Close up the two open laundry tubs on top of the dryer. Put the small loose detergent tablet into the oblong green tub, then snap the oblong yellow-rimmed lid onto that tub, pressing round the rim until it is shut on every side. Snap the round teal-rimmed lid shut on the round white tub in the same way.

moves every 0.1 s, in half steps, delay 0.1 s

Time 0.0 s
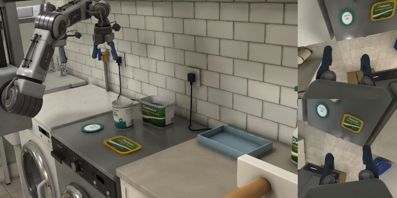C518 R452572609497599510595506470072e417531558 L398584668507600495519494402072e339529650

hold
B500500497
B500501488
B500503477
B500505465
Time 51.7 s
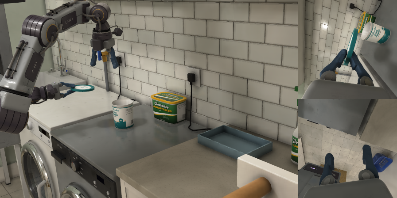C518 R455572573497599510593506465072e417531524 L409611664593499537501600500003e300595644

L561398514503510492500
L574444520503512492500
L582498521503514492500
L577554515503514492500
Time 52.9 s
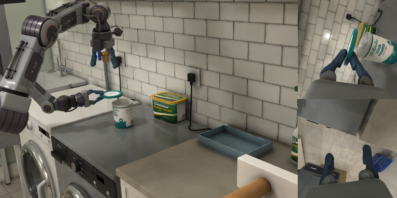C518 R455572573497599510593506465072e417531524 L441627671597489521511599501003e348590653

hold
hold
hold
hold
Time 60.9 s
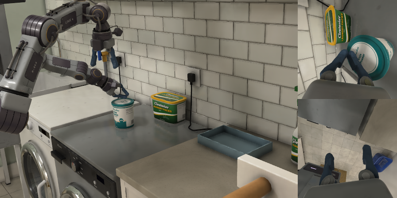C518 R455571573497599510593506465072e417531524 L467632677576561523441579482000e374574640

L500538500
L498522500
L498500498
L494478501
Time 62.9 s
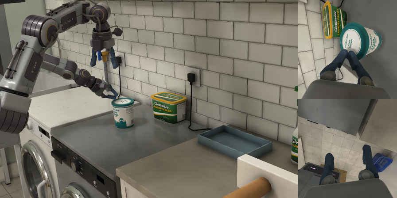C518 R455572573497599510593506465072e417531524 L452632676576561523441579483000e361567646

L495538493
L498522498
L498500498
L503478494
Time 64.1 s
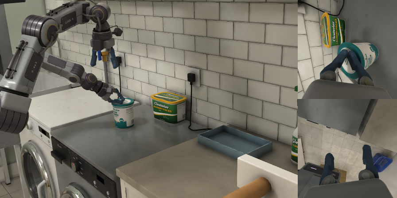C518 R455571573497599510593506465072e417531524 L462635667576561523442579483000e369569642

L496492499
L496460499
L483442494
L469436492
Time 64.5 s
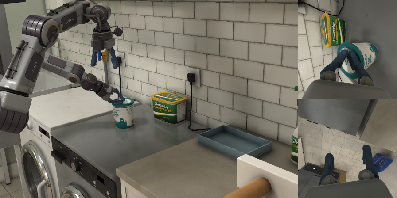C518 R455572573497599510593506465072e417531524 L461634667576561523441579482000e369568642

L457448488
L453456488
L467470489
hold
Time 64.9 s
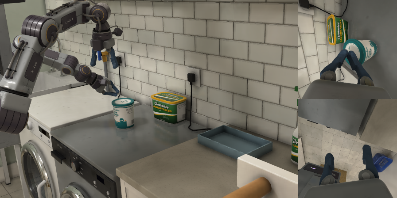C518 R455571573497599510593506465072e417531524 L455624665576561523442579483000e361560643

hold
L500498500
hold
L494496499500502500540
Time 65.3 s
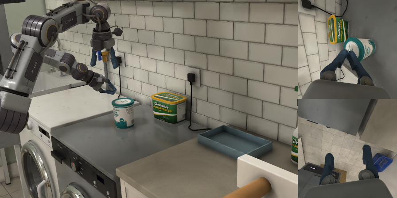C518 R455571573497599510593506465072e417531524 L453622664576561523441579482000e359558643

L467482491500500500540
L434462481500500500540
L409448475500500500540
L401444472500500500540
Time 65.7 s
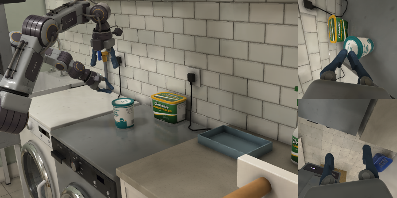C518 R455571573497599510593506465072e417531524 L448619663576561523442579483005e354555644

L401444470500500502540
L407448471500500502539
L436466479
L467484489
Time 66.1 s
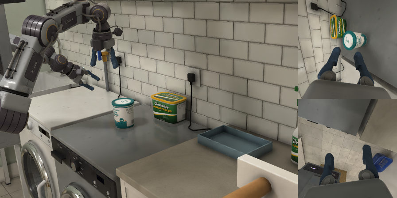C518 R455571573497599510593506465072e417531524 L431609658576561523441579483039e334549644

hold
hold
hold
hold
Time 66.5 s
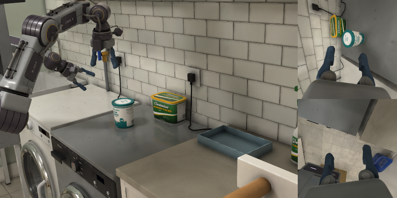C518 R455571573497599510593506465072e417531524 L427607656576561523441579483060e329549643

hold
hold
hold
hold
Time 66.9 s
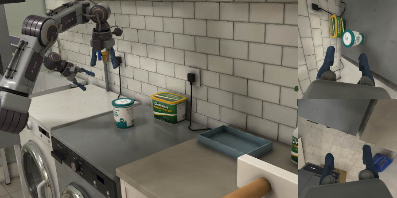C518 R455572573497599510593506465072e417531524 L427607656576561523441579483060e329549643

hold
hold
hold
hold
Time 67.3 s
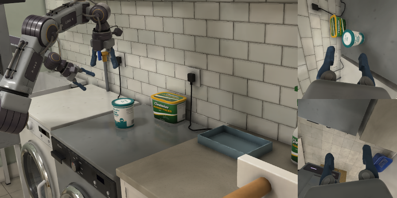C518 R455572573497599510593506465072e417531524 L427607656576561523441579483060e329549643

done
